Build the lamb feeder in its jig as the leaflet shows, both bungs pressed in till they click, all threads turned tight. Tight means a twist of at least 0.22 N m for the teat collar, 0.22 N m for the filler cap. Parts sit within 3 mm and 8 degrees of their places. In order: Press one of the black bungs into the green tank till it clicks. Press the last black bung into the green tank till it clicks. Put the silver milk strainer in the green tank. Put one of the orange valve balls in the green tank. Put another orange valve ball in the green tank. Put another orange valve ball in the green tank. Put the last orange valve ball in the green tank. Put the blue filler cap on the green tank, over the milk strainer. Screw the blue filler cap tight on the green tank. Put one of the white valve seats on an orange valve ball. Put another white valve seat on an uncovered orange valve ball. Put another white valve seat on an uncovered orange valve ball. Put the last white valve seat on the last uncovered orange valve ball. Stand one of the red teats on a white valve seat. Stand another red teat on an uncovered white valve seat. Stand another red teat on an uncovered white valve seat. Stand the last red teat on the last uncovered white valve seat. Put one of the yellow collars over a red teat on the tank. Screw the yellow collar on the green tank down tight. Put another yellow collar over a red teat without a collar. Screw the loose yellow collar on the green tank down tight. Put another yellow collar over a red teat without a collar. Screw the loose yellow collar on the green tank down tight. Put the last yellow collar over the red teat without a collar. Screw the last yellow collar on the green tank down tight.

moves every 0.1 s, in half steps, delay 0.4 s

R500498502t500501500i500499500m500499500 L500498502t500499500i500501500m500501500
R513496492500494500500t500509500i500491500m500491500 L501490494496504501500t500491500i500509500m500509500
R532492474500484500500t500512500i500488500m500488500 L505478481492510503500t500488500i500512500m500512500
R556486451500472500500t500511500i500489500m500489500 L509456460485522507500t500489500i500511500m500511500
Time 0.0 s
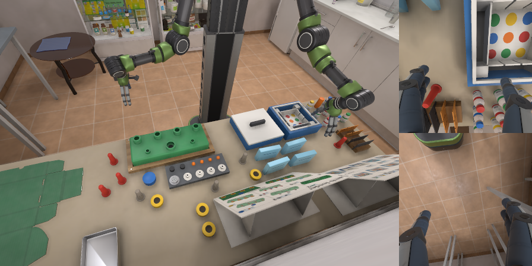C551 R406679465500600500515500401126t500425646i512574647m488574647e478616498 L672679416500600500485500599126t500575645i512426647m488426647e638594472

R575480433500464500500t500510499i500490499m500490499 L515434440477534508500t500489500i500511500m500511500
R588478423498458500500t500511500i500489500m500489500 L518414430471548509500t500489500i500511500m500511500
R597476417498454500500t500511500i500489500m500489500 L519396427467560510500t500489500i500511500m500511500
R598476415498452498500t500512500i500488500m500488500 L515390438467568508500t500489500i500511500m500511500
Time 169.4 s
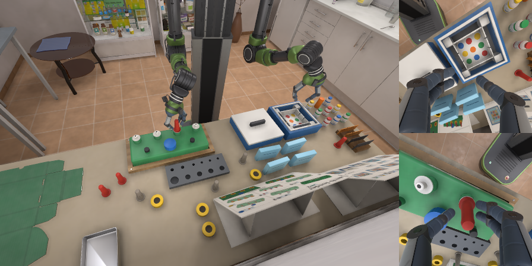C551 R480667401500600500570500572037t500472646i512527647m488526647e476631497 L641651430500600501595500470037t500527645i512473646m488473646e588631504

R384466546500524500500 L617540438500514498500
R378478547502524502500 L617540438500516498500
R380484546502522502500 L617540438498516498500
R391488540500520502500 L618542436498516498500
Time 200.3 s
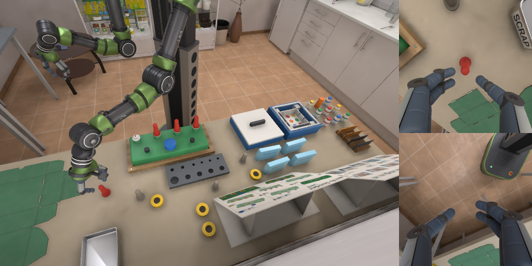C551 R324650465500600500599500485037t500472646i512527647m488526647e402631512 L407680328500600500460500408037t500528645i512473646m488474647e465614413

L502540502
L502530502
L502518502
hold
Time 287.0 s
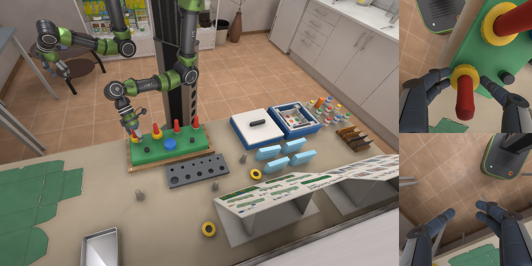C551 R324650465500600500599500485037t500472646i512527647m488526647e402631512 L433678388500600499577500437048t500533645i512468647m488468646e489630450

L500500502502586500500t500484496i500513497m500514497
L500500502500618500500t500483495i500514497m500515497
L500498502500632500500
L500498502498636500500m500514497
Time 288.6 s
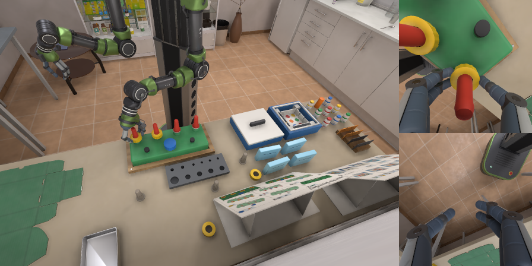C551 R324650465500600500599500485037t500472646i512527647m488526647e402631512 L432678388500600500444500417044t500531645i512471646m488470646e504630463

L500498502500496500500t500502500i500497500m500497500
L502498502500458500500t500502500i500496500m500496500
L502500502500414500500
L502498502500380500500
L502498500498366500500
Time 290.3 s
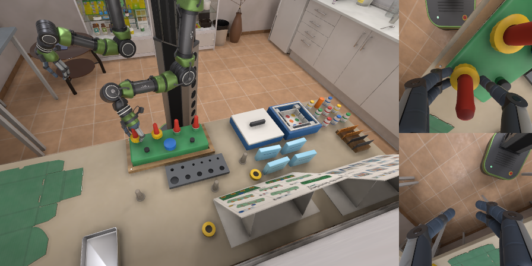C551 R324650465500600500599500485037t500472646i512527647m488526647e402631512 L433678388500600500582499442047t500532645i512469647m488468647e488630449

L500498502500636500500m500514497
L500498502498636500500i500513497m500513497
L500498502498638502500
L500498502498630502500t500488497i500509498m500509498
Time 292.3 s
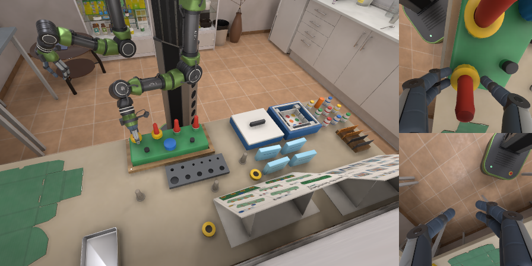C551 R324650465500600500599500485037t500472646i512527647m488526647e402631512 L433678388499600500560500420053t500536645i512467646m488466646e491630452

L502498502502542500500t500487497i500510498m500510498
L500500502502584500500t500483496i500513497m500514497
L500500502500618500500t500484496
L500498502498632500500t500483495i500513497m500514497
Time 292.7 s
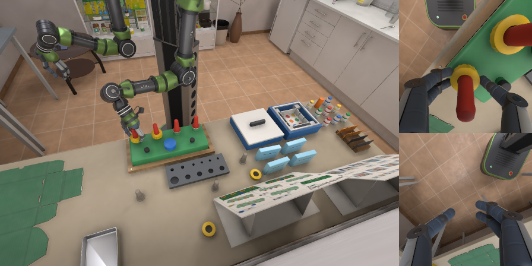C551 R324650465500600500599500485037t500472646i512527647m488526647e402631512 L433678388500600499582499442048t500533645i512469647m488468647e488630449

L500498502498636502500t500482495
L500498502498636502500
L498498502498636502500
L498498502498630502500
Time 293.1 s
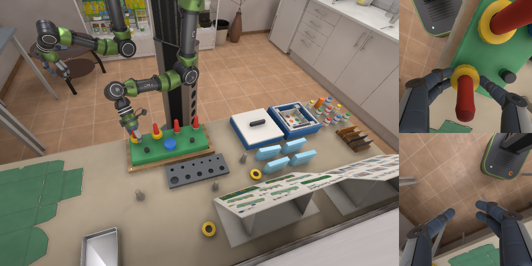C551 R324650465500600500599500485037t500472646i512527647m488526647e402631512 L433678388500600501548500412044t500531645i512471646m488470646e495631455

L498498502496594503500
hold
hold
hold
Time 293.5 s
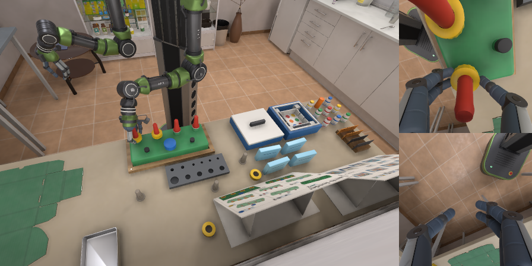C551 R324650465500600500599500485037t500472646i512527647m488526647e402631512 L433678388501600501473501404044t500531645i512471646m488470646e503630461

L498498502500502502500
hold
hold
hold
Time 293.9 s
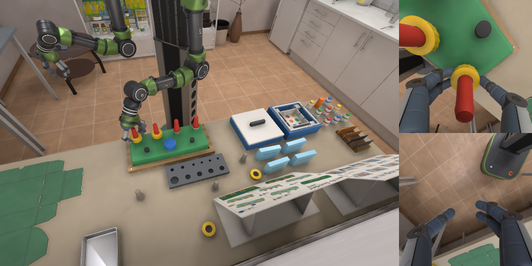C551 R325650465500600500599500485037t500472646i512527647m488526647e402631512 L433678388500600499445500417044t500531645i512471646m488470646e504630463

L499498504500502500500t500491498i500506499m500507499
L499498504500504500500t500499500i500501500m500501500
Lt500501500i500499500m500499500
L501498504500496502500t500502500i500497500m500497500
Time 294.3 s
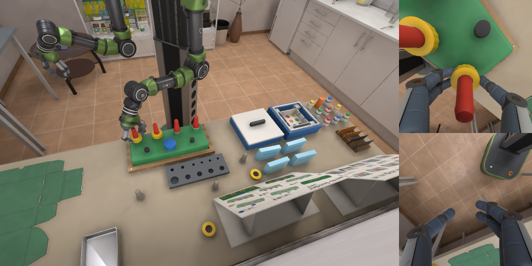C551 R325650465500600500599500485037t500472646i512527647m488526647e402631512 L433678388500600500444500417044t500531645i512471646m488470646e504630463

L501498504500458500500t500503500i500497500m500497500
L503498504500414500500t500502500
L502498502500380500500
L502498500498366500500
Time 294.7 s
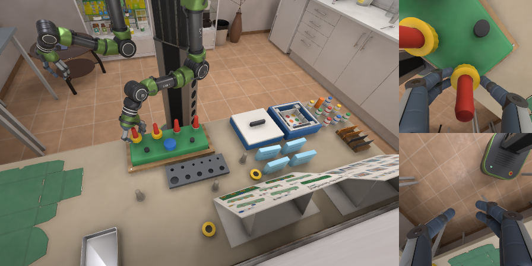C551 R324650465500600500599500485037t500472646i512527647m488526647e402631512 L433678388500600500443500418048t500534645i512469646m488468646e504630463

L502498498498360500500
L500498498498360500500
L500498500498360498500i500498500m500499500
L500498502500368498500t500496500i500504500m500504500
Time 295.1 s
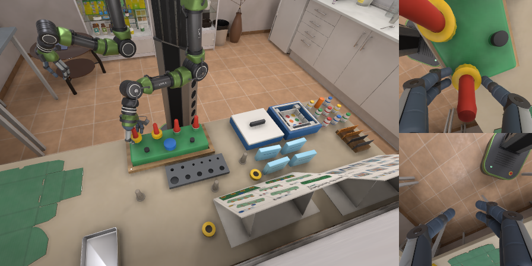C551 R324650465500600500599500485037t500472646i512527647m488526647e402631512 L433678388500600501495501400052t500536645i512467646m488466646e501630459

L502498502500406498500i500505500m500505500
Lt500495500
Lt500500501i500501500m500501500
L502498502502504500500t500494499i500505499m500505499
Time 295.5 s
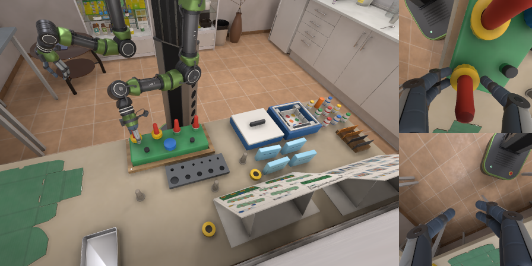C551 R324650465500600500599500485037t500472646i512527647m488526647e402631512 L433678388499600499567500426052t500535645i512467646m488466646e491630452

L502498502502542500500t500487497i500510498m500510498
L502500500502586500500t500482495i500514497m500514497
L500500502500618500500
L500498502500632500500t500483496i500514497m500515497
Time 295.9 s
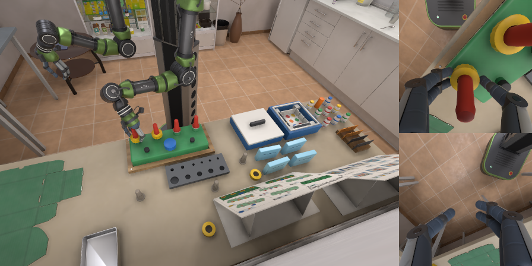C551 R324650465500600500599500485037t500472646i512527647m488526647e402631512 L433678388500600499581499442047t500533646i512469647m488468647e488630449

L500498502498636500500m500514497
L500498502498636502500
L500498502498636502500t500484496i500512497m500513497
L500498502498630502500t500488497i500509498m500509498
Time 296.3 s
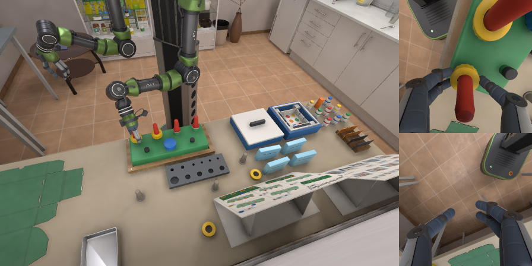C551 R324650465500600500599500485037t500472646i512527647m488526647e402631512 L433678388500600501539501408044t500531645i512471646m488470646e495631455

L500498502498596502500t500496499i500503499m500503499
L500498502498556502500t500501500i500499500m500499500
Lt500501500i500497500m500497500
L500498502498500502500t500502500i500496500m500496500
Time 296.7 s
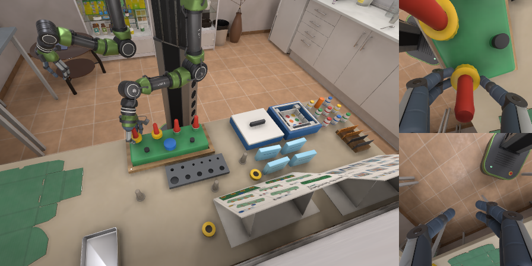C551 R324650465500600500599500485037t500472646i512527647m488526647e402631512 L433678388501600501464501407044t500532645i512472646m488471646e503630461

L500500502500458502500t500502500
L502500502500414500500t500502500
L502500502500380500500
L502498500498366500500
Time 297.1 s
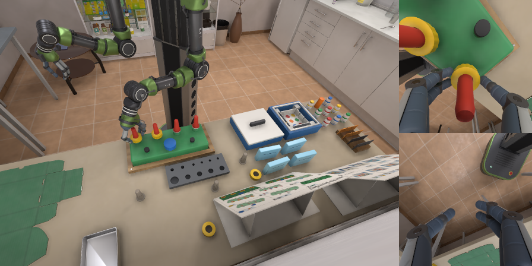C551 R324650465500600500599500485037t500472646i512527647m488526647e402631512 L433678388500600500443500418049t500534645i512469647m488468646e504630463

L502498500498362500500
L500496498498360500500i500499500m500499500
L500496500500360498500i500498500
L500496500500368498500t500496500i500504500m500504500
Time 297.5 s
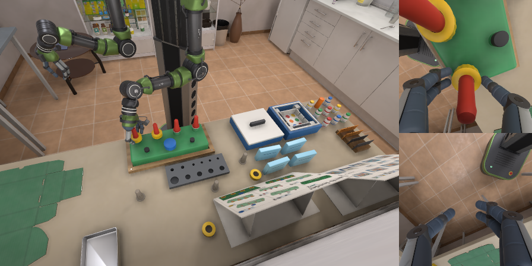C551 R324650465500600500599500485037t500472646i512527647m488526647e402631512 L433679388500600501495501400053t500536645i512467647m488466646e501630459

L502498502500406498500i500505500
Lt500495500m500505500
Lt500499500i500501500m500500501
L502498502502504500500t500494499i500504499m500505499
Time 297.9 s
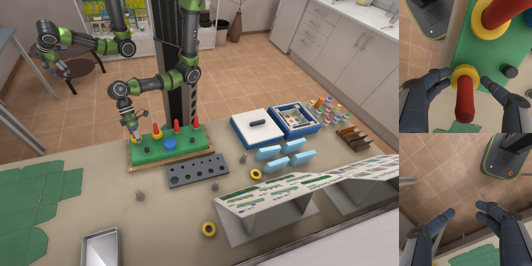C551 R324650465500600500599500485037t500472646i512527647m488526647e402631512 L433678388499600500567500426052t500536645i512467647m488466646e491630452

L502500502502544500500t500488497i500510498m500510498
L500500500500586500500t500483496i500514497m500514497
L500500502500618500500
L500498502500630500500t500483496i500514497m500515497
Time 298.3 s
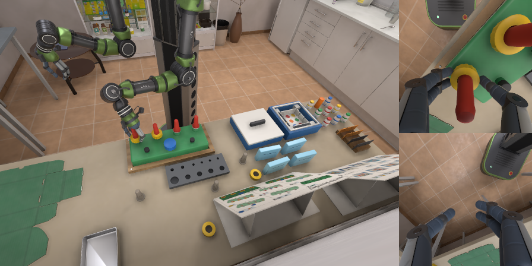C551 R324650465500600500599500485037t500472646i512527647m488526647e402631512 L433678388500600499581500442047t500532645i512469647m488468647e488630449

L500498502498634500500m500514497
L500500502498636502500i500513497m500513497
L500500502498636502500t500484496i500512497
L500498502498630502500
